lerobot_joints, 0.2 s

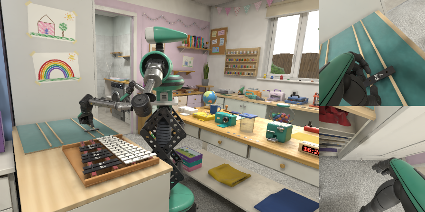R joints -15 8 0 138 0 -97 0, 316 -242 64, -24 -14 -96, 97 1 -24, 96, tips 15 -12 123, 21 106 124, 4 106 125, -13 107 122, -28 104 102. L joints 7 50 -11 101 79 -67 -33, 421 261 45, -15 -14 -98, -68 73 0, 16, tips 17 -25 106, 17 -69 108, 7 -44 74, -10 -40 66, -21 -39 60. Torso joints 324. Base. Camera -95 1436 442, 7 -98 -20, -100 -8 3
{"right_j1.pos": -15.1, "right_j2.pos": 7.8, "right_j3.pos": 0.1, "right_j4.pos": 138.1, "right_j5.pos": -0.2, "right_j6.pos": -96.9, "right_j7.pos": -0.4, "right_grip.pos": 100, "right_thumb_x.pos": 15.0, "right_thumb_y.pos": -12.1, "right_thumb_z.pos": 123.1, "right_index_x.pos": 21.1, "right_index_y.pos": 105.7, "right_index_z.pos": 124.2, "right_middle_x.pos": 4.0, "right_middle_y.pos": 106.3, "right_middle_z.pos": 125.3, "right_ring_x.pos": -12.5, "right_ring_y.pos": 106.7, "right_ring_z.pos": 121.6, "right_little_x.pos": -28.1, "right_little_y.pos": 104.4, "right_little_z.pos": 102.2, "left_j1.pos": 6.8, "left_j2.pos": 50.0, "left_j3.pos": -10.8, "left_j4.pos": 101.4, "left_j5.pos": 79.2, "left_j6.pos": -67.2, "left_j7.pos": -33.0, "left_grip.pos": 17, "left_thumb_x.pos": 16.9, "left_thumb_y.pos": -25.1, "left_thumb_z.pos": 106.3, "left_index_x.pos": 17.2, "left_index_y.pos": -69.3, "left_index_z.pos": 107.6, "left_middle_x.pos": 6.6, "left_middle_y.pos": -43.9, "left_middle_z.pos": 74.2, "left_ring_x.pos": -9.8, "left_ring_y.pos": -40.2, "left_ring_z.pos": 66.1, "left_little_x.pos": -21.2, "left_little_y.pos": -39.1, "left_little_z.pos": 59.8, "t1.pos": 323.6, "forward.pos": 0.0, "left.pos": 0.0, "turn_left.pos": 0.0}

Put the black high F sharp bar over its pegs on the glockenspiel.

{"right_j1.pos": -15.1, "right_j2.pos": 7.8, "right_j3.pos": 0.1, "right_j4.pos": 138.1, "right_j5.pos": -0.1, "right_j6.pos": -97.0, "right_j7.pos": -0.4, "right_grip.pos": 100, "right_thumb_x.pos": 14.9, "right_thumb_y.pos": -12.0, "right_thumb_z.pos": 123.1, "right_index_x.pos": 21.1, "right_index_y.pos": 105.6, "right_index_z.pos": 124.3, "right_middle_x.pos": 3.9, "right_middle_y.pos": 106.3, "right_middle_z.pos": 125.3, "right_ring_x.pos": -12.6, "right_ring_y.pos": 106.7, "right_ring_z.pos": 121.6, "right_little_x.pos": -28.2, "right_little_y.pos": 104.3, "right_little_z.pos": 102.2, "left_j1.pos": 6.5, "left_j2.pos": 49.7, "left_j3.pos": -10.9, "left_j4.pos": 101.1, "left_j5.pos": 79.0, "left_j6.pos": -66.6, "left_j7.pos": -33.5, "left_grip.pos": 17, "left_thumb_x.pos": 16.9, "left_thumb_y.pos": -25.0, "left_thumb_z.pos": 106.3, "left_index_x.pos": 17.2, "left_index_y.pos": -69.3, "left_index_z.pos": 107.6, "left_middle_x.pos": 6.6, "left_middle_y.pos": -43.9, "left_middle_z.pos": 74.2, "left_ring_x.pos": -9.9, "left_ring_y.pos": -40.2, "left_ring_z.pos": 65.9, "left_little_x.pos": -21.0, "left_little_y.pos": -39.1, "left_little_z.pos": 60.0, "t1.pos": 323.7, "forward.pos": -0.2, "left.pos": 0.1, "turn_left.pos": 0.0}
